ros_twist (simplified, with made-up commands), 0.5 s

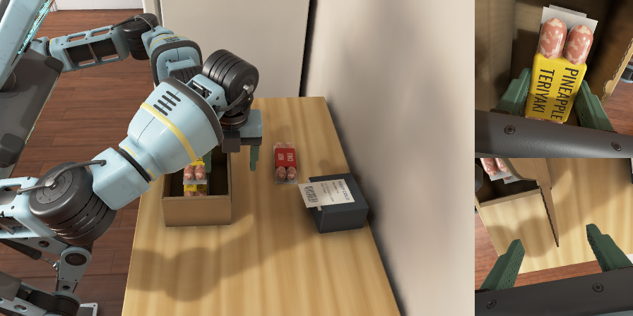R 619 -165 1042, 0 9 -100, 100 1 0, 76. L 539 0 916, 0 1 -100, -100 0 0, 52. Base. Camera 602 -808 1623, 4 75 -66, 100 -4 0

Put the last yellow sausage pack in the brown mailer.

right_twist: {linear: {x: 0.000, y: 0.000, z: 0.000}, angular: {x: 0.00, y: 0.00, z: 0.00}}
right_gripper: {position: 0.076}
left_twist: {linear: {x: 0.001, y: 0.001, z: -0.098}, angular: {x: 0.00, y: 0.00, z: 0.00}}
left_gripper: {position: 0.050}
cmd_vel: {linear: {x: 0.000, y: 0.000}, angular: {z: 0.000}}
